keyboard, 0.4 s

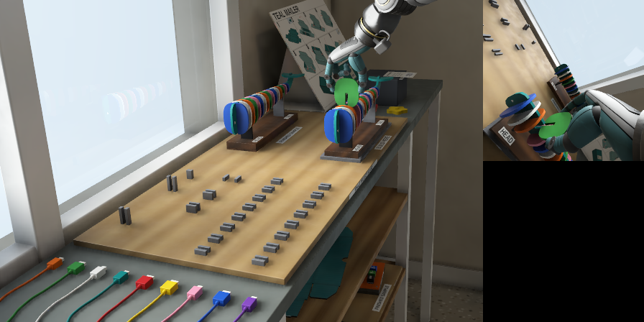R 196 303 1256, 11 97 24, -90 -1 44, 30, tips 11 10 104, 12 67 105, 5 38 52. Base. Camera 457, -2 34 94, 100 6 0

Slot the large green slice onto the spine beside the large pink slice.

> f21 s1 x15
